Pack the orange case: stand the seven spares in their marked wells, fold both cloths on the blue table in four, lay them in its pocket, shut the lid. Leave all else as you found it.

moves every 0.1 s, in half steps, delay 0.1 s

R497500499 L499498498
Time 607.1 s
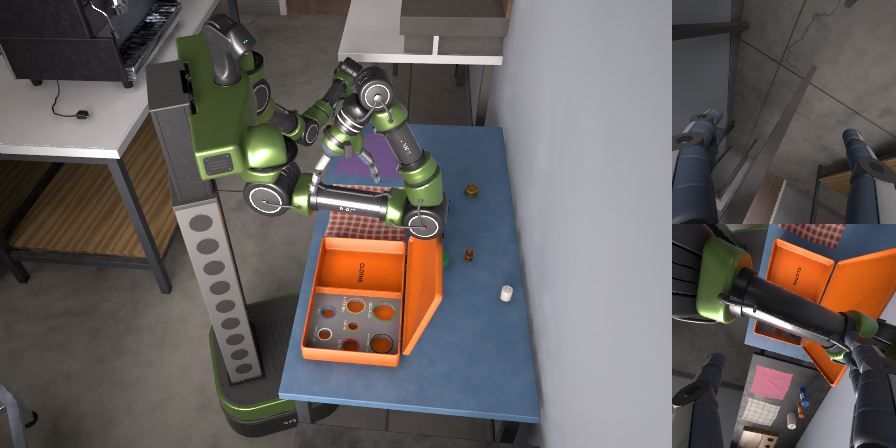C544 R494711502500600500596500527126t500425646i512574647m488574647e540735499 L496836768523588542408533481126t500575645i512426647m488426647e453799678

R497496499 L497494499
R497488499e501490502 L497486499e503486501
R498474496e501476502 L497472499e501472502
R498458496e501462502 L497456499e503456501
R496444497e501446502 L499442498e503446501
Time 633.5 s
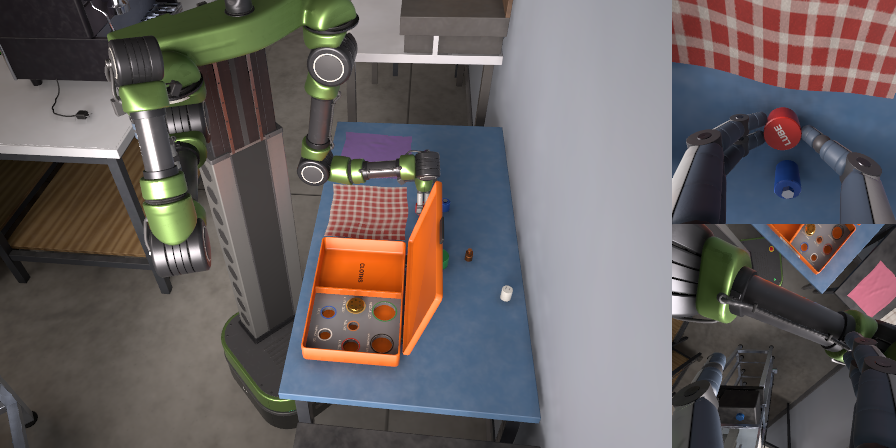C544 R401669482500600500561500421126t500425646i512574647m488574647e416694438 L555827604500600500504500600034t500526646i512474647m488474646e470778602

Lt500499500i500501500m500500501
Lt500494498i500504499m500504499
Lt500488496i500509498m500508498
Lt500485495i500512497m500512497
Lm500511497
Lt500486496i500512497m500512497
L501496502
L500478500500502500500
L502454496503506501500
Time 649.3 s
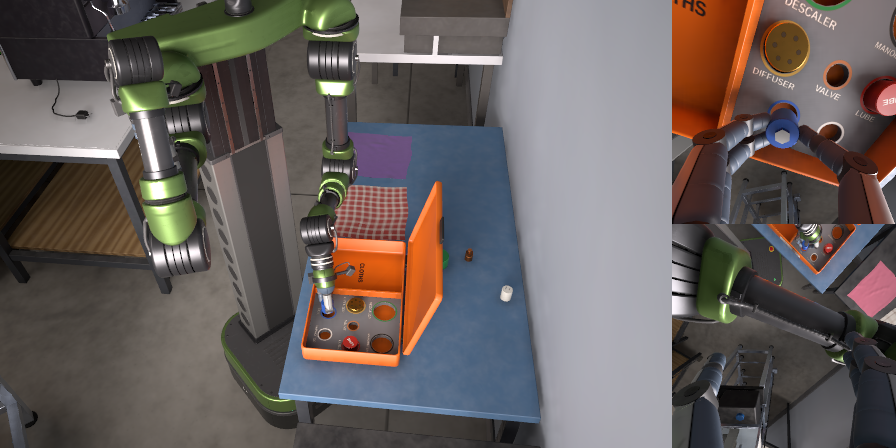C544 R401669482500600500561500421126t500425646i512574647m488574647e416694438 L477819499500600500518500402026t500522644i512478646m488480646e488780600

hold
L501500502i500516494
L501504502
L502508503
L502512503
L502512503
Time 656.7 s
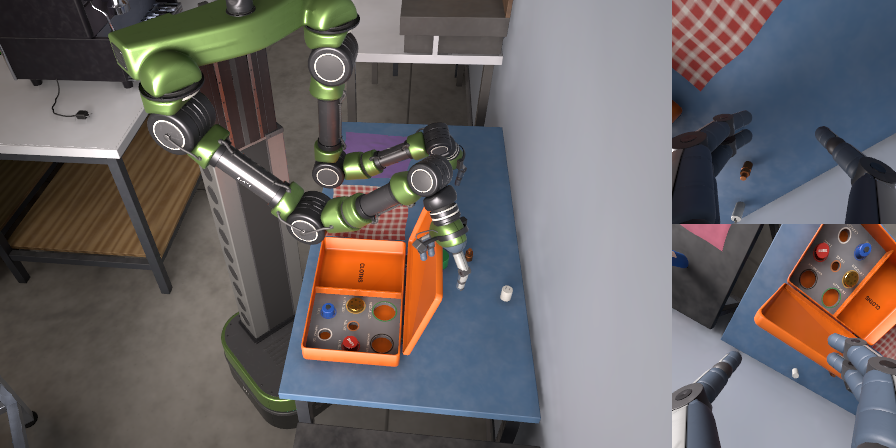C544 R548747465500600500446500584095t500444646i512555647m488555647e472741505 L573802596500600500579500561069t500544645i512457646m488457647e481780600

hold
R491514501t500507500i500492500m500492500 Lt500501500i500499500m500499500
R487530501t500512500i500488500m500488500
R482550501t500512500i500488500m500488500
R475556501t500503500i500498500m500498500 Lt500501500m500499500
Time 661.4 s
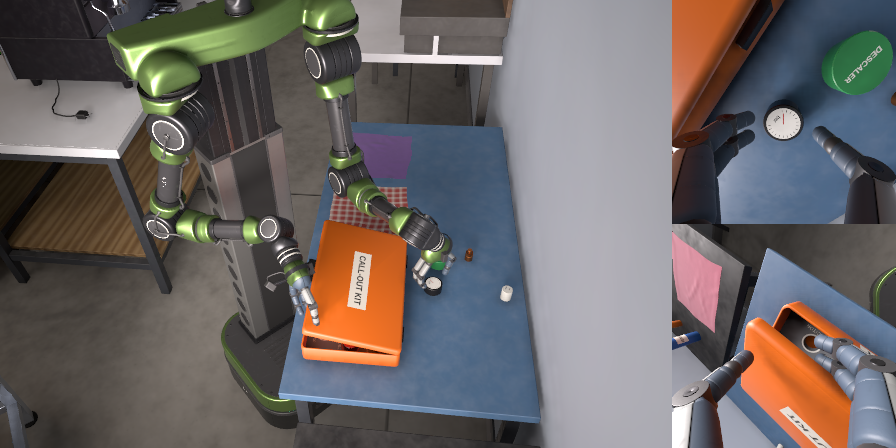C544 R468802477522588458458548577067t500458645i512541647m488541647e367773542 L554822521500600500589500546061t500540645i512462646m488461647e495779586

L501540502t500495500i500505500m500505500
L499526503t500495500i500505500m500505500
L499514503t500495500i500505500m500505500
Lt500495500i500505500m500505500
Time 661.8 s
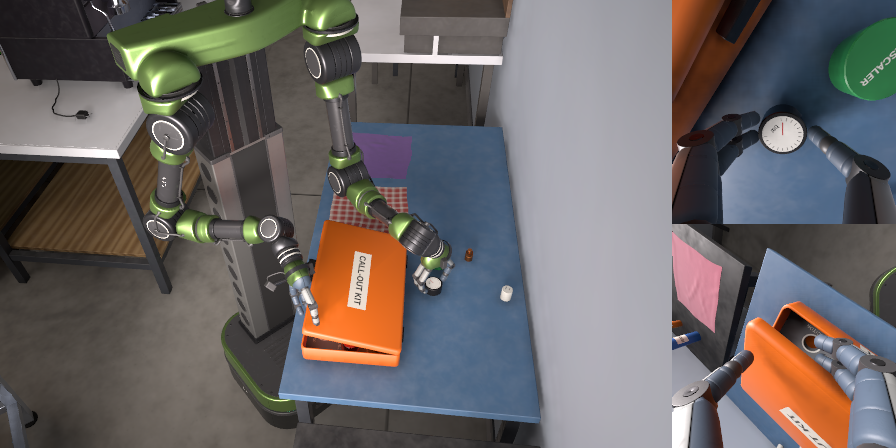C544 R468802477522588458458548577067t500458645i512541647m488541647e367773542 L554827521500600500589500546050t500534646i512467646m488467647e495779587

Lt500495500i500505500m500501500
Lt500501500i500505500
Lt500496499i500502500m500504499
Lt500489497i500507498m500509498
Lt500482495i500511497m500513497
Li500512497m500514497
Lt500483496
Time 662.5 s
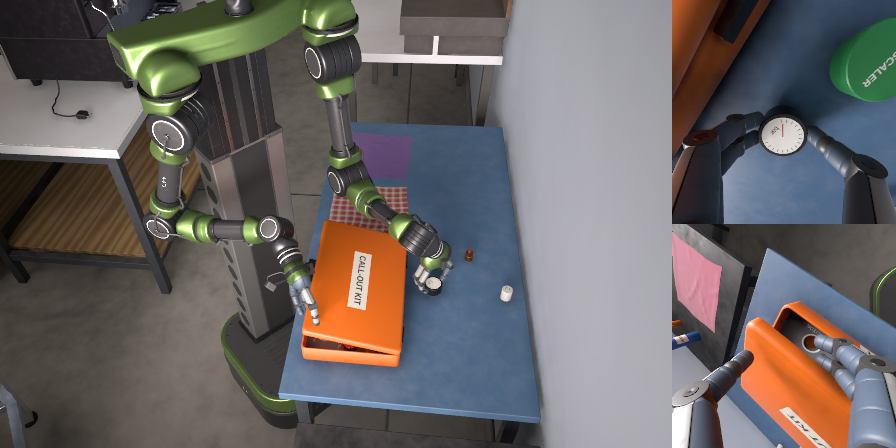C544 R468802477522588458458548577067t500458645i512541647m488541647e367773542 L554827521500600500589500546045t500531645i512470646m488468646e495779587

L500496500t500484496
L501478502
L501456506500498500500
L507436519500492500500
L514426536500484500500
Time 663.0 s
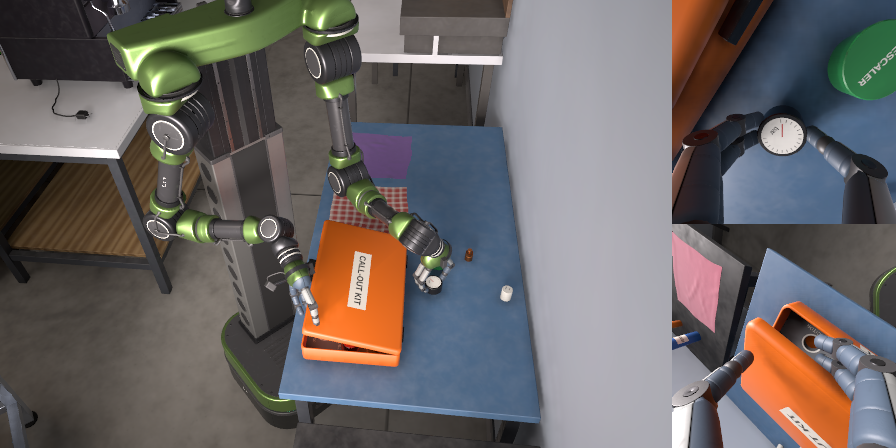C544 R468802477522588458458548577067t500458645i512541647m488541647e367773542 L555824521500600500589500546045t500531645i512470646m488468646e495779587

L526430564500474500500
L536442593500462500500
L545462622500452500500
L552478641500446500500
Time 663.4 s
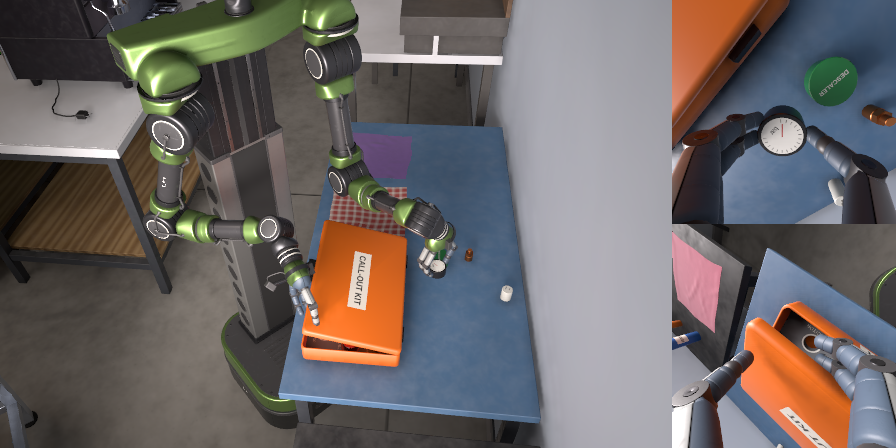C544 R468802477522588458458548577067t500458645i512541647m488541647e367773542 L559813531500600500581500559045t500531645i512470646m488468646e495779589

L554496652501446502500
L556508655501448502500
L554526652502456499500
L551542644502466499500
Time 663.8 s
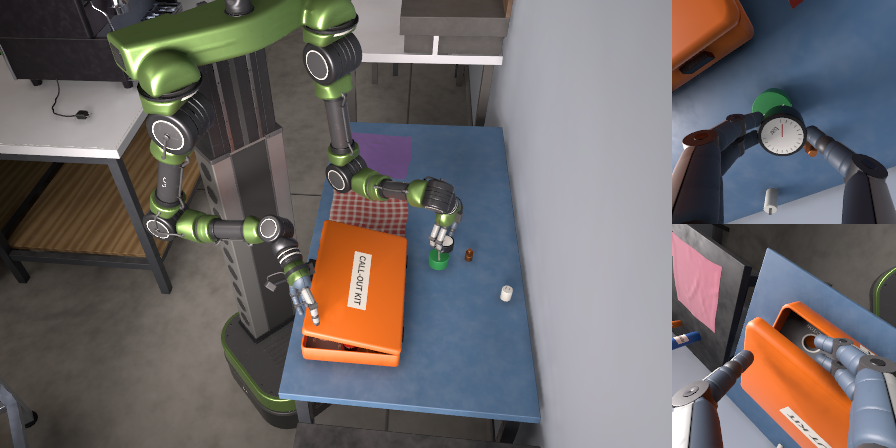C544 R468802477522588458458548577067t500458645i512541647m488541647e367773542 L566812552499600499563501578045t500531645i512470646m488468646e494779593

L543550625501474497500
L535552604501482497500
L525548571501488497500
L515546545
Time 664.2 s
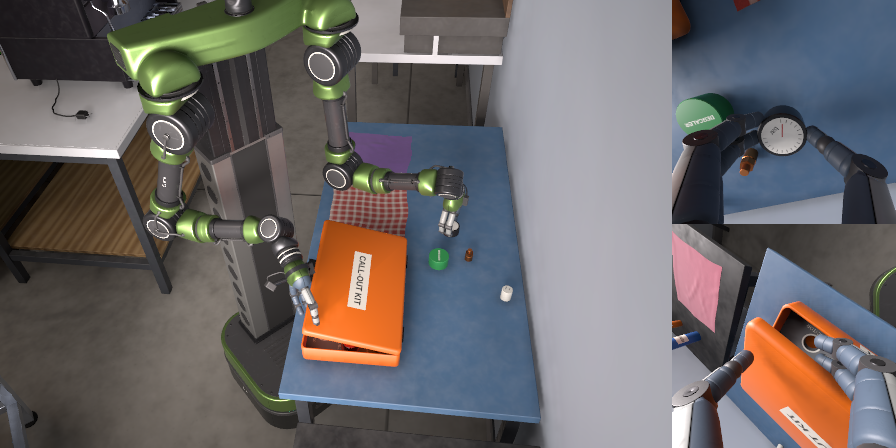C544 R468802477522588458458548577067t500458645i512541647m488541647e367773542 L574819572499600499549501587045t500531645i512470646m488468646e491780597

L508540521502496499500
L502534511
hold
L499510503
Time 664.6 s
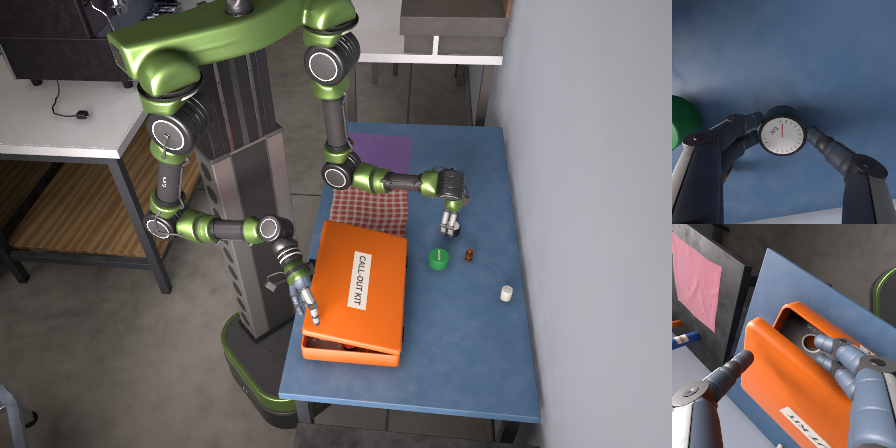C544 R468802477522588458458548577067t500458645i512541647m488541647e367773542 L576827578500600500546500589045t500531645i512470646m488468646e490780598

hold
hold
hold
L501502502t500492499i500506499m500507499
Lt500499500i500501500m500501500
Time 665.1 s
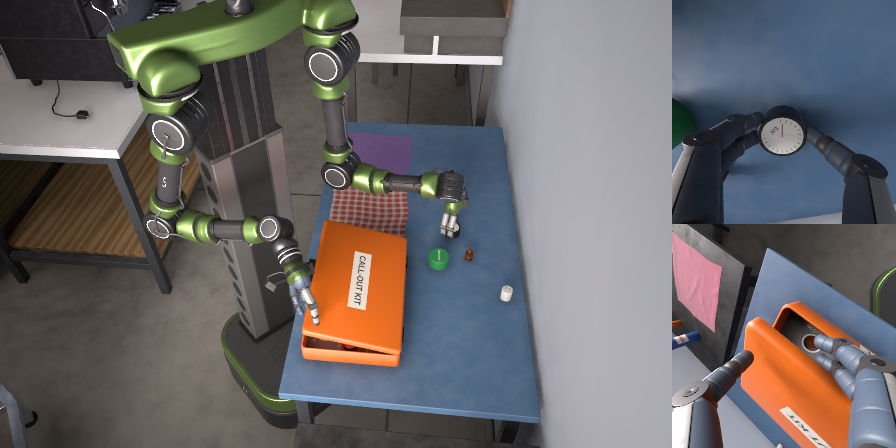C544 R468802477522588458458548577067t500458645i512541647m488541647e367773542 L576827578500600500546500589045t500531645i512470646m488468646e490780598

Lt500501500i500498500m500498500
Lt500502500i500497500m500497500
Lt500503500i500496500m500496500
L500498500t500507500i500492500m500494500
L499478498i500494500m500496500
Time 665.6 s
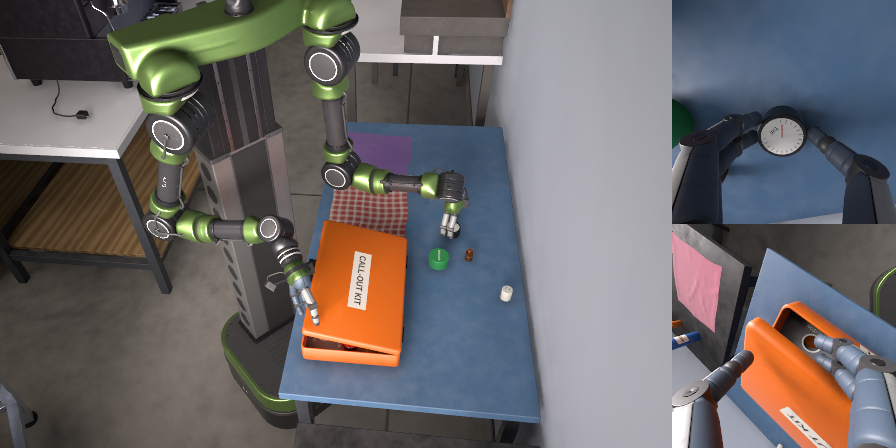C544 R468802477522588458458548577067t500458645i512541647m488541647e367773542 L576828578500600500546500589052t500534645i512467646m488464647e490780598

L501458495500502500500
L507442484500504500500
Rm500498500 L514440469500508500500
L525450439500516500500
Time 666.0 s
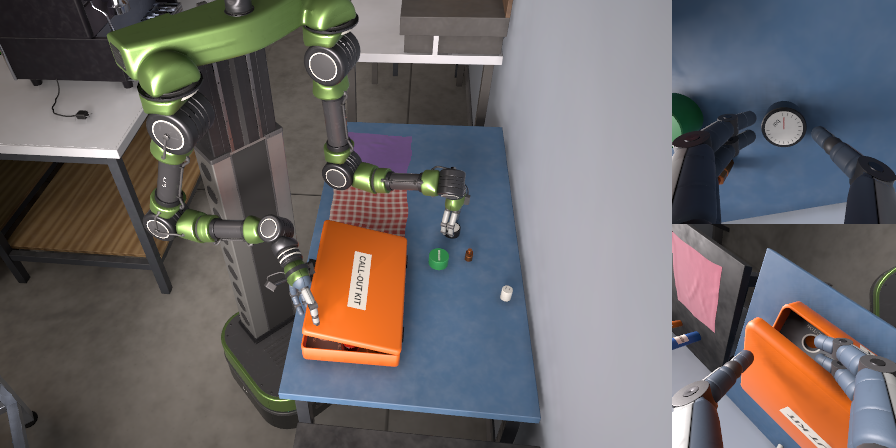C544 R468801477522588458458548577067t500458645i512541647m488541647e367773542 L577821577500600500547500588061t500540645i512462646m488461647e492780597

L536464412500522500500
L548470384498528501500
L558472365498530501500
L562474353498532501500
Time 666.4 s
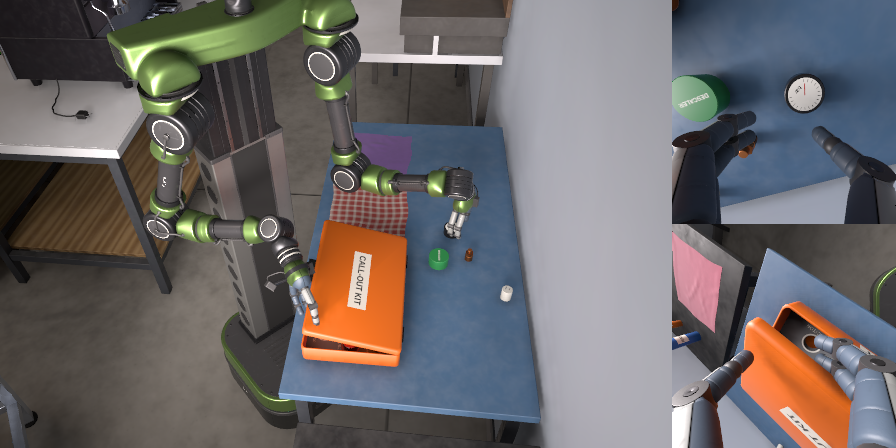C544 R468802477522588458458548577067t500458645i512541647m488541647e367773542 L582816565500600500555500583061t500540645i512462646m488461647e499779592

L564476347499532498500
L564480347499532498500
L564480347499532498500
L563482350497532499500
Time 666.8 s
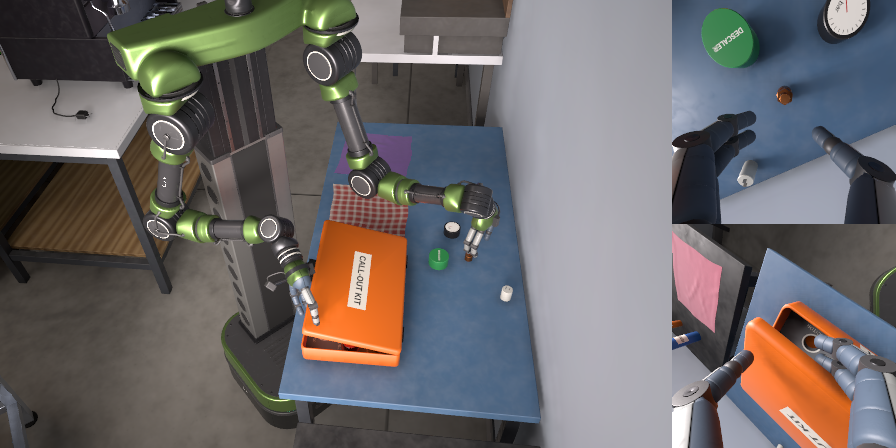C544 R468802477522588458458548577067t500458645i512541647m488541647e367773542 L593812538500600500571500571061t500540645i512462646m488461647e516773576

Rm500497501 L561482358497530499500
L552492382497526499500
L540506410499522498500
Rm500497500 L527524443500516500500
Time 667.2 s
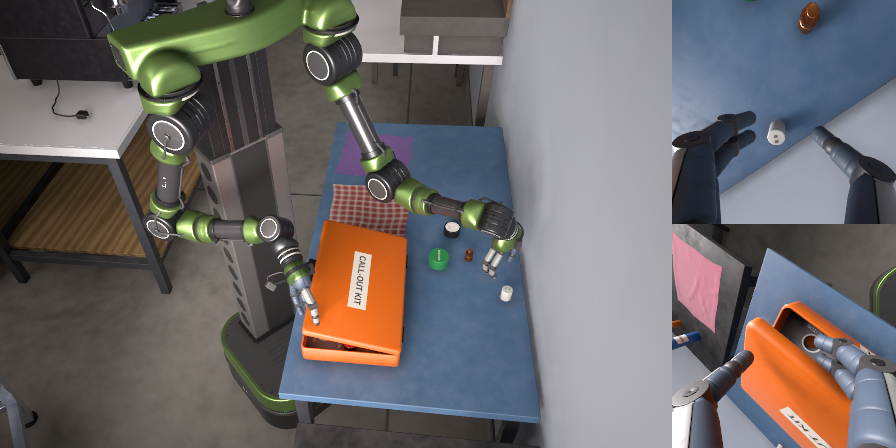C544 R468801477522588458458548577067t500458645i512541647m488542647e367773542 L602810518500600500580500560061t500540645i512462646m488461647e524766565

L516534468
L506528487
Rm500497499 L502516496
hold
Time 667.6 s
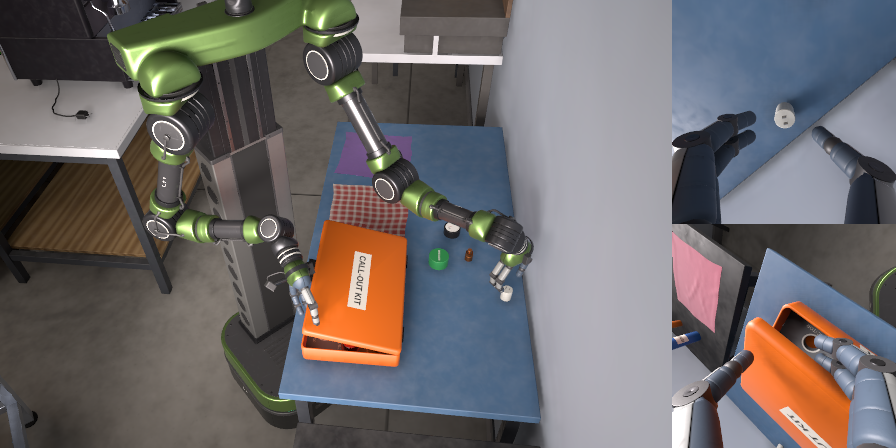C544 R468801477522588458458548577067t500458645i512541647m488541647e367773542 L605815510500600500584500554061t500540645i512462646m488461647e528762560

hold
L499500503
hold
L499502503t500496500i500504500m500504500
L501512502t500495500i500505500m500505500
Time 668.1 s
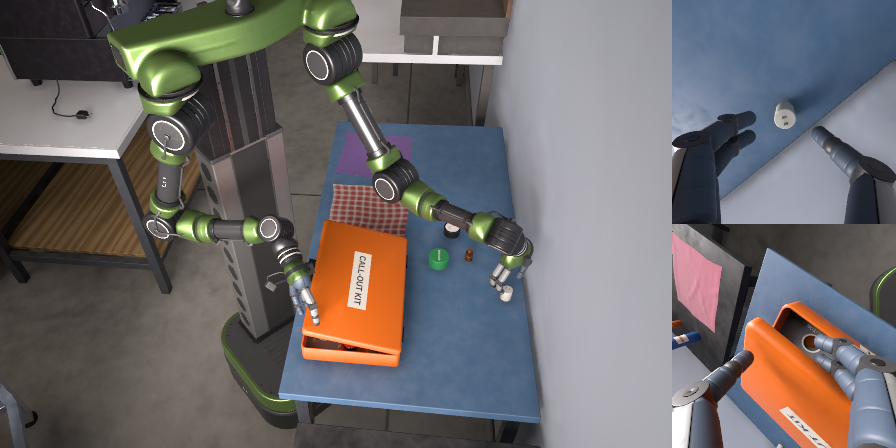C544 R468802477522588458458548577066t500458645i512541647m488541646e367773542 L605815510500600500584500554060t500539645i512462646m488462647e528762560

L501524502m500505500
L501534502t500495500i500505500m500505500
L501540502t500495500i500505500m500505500
L501542502499500498500i500505500m500505500
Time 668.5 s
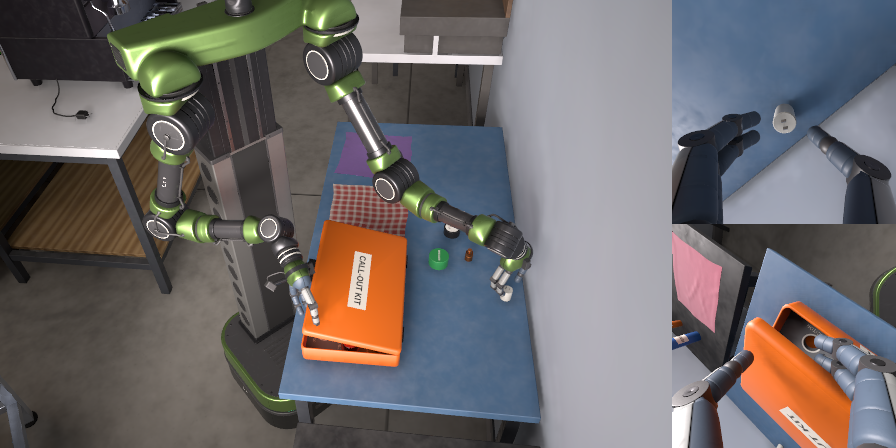C544 R468802477522588458458548577066t500458645i512541647m488541646e367773542 L606820510500600500584500554048t500533645i512468646m488468647e528761560

L499538503t500496500i500505500m500505500
L499526503t500496500i500505500m500505500
Lt500496500i500505500m500505500
Lt500496500i500505500m500505500
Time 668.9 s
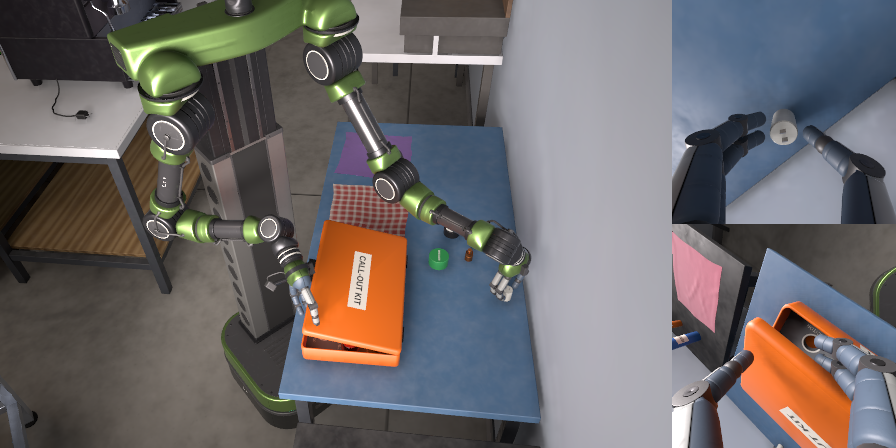C544 R468802477522588458458548577066t500458645i512541647m488541646e367773542 L606825511500600500584500554039t500529645i512473646m488473647e528761560

L498502501t500496500i500505500m500505500
Rm500498501 Lt500496500i500505500m500505500
Lt500496500i500505500m500505500
Lt500496500i500505500m500505500
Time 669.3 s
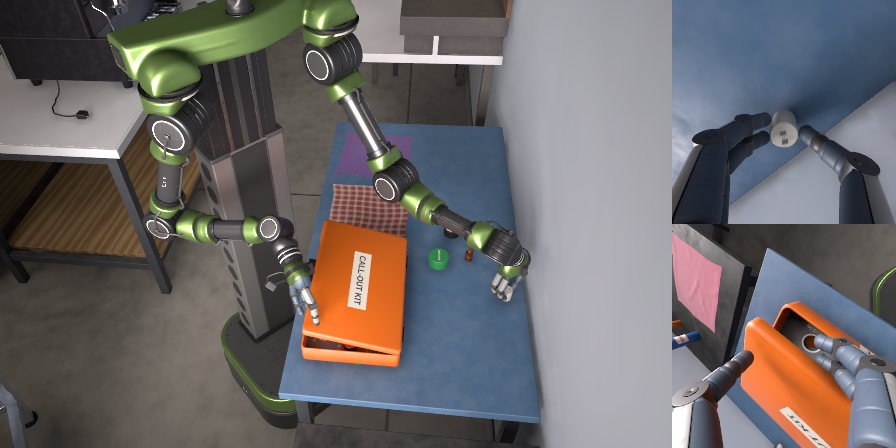C544 R468802477522588458458548577067t500458645i512541647m488541647e367773542 L606826511500600500584500554029t500524645i512479646m488478647e528761560

Rm500498500 Lt500496500i500505500m500505500
Lt500501500i500505500m500505500
Lt500498499i500502499m500502499
Lt500491498i500506498m500506498
Lt500485495i500508497m500508497
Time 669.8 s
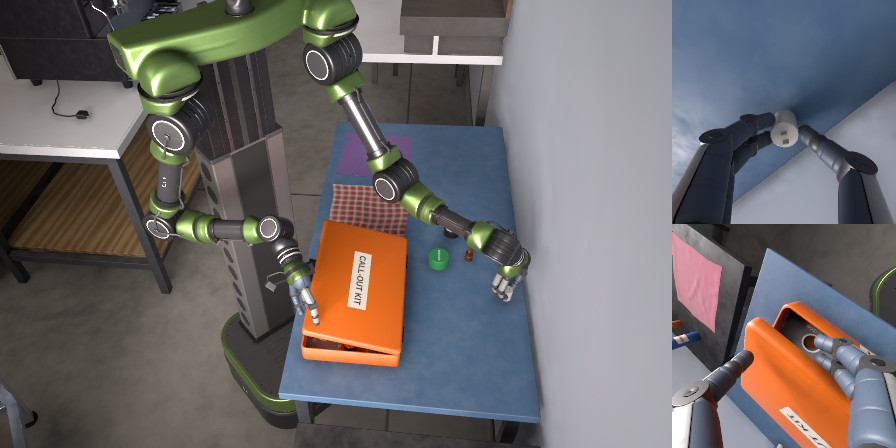C544 R468801477522588458458548577067t500458645i512541647m488541647e367773542 L606826510500600500584500554023t500523645i512482647m488482647e528761560

L499498503t500484494i500510496m500510496
Rm500498499 Li500512496m500512496
Lt500486495
hold
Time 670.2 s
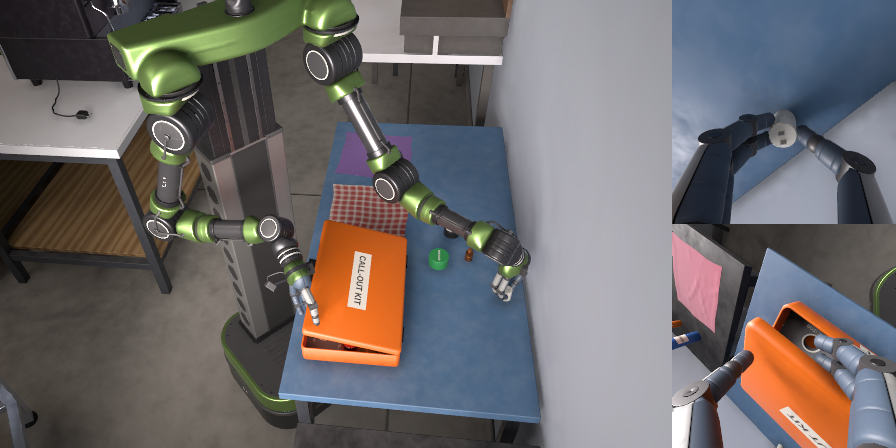C544 R468802477522588458458548577066t500458645i512541647m488541646e367773542 L606825511500600500584500554021t500520644i512482647m488482647e528762560

Rm500498500 L499496503
L499478505
L495460512500496500500
L488448528500490500500
L482448548500482500500
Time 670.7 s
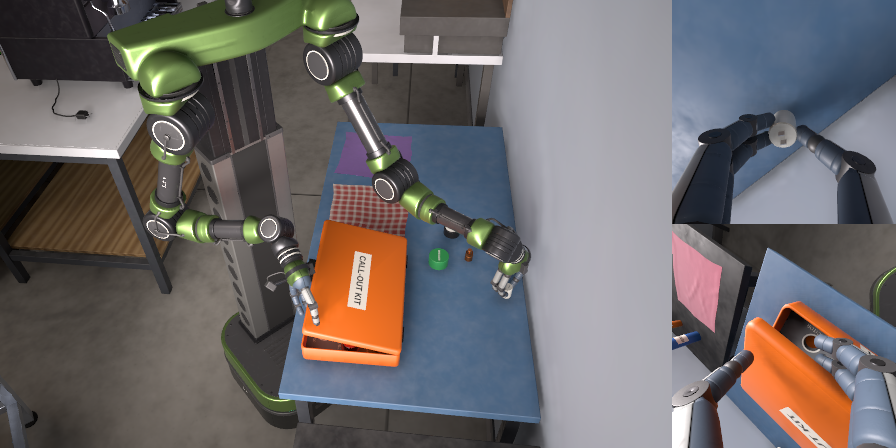C544 R468802477522588458458548577067t500458645i512541647m488541646e367773542 L605821512500600500583500555021t500520644i512482647m488482647e527763562

L472460583500472500500
L465472615500464500500
L465480643500462500500
L467480658500462500500
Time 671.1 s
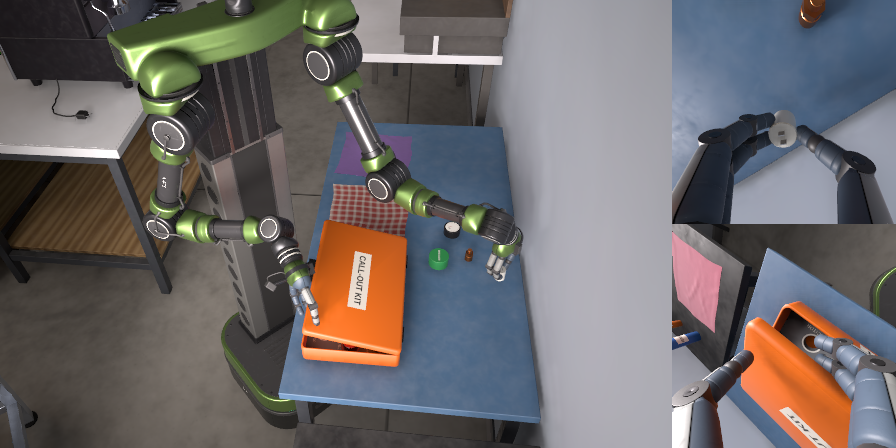C544 R468802477522588458458548577067t500458645i512541647m488541646e367773542 L601816525501600500574500567021t500520644i512482647m488482647e523767567

L467484665500464500500
L466486668501464502500
Rm500498501 L462490668501464502500
L462492668501462502500
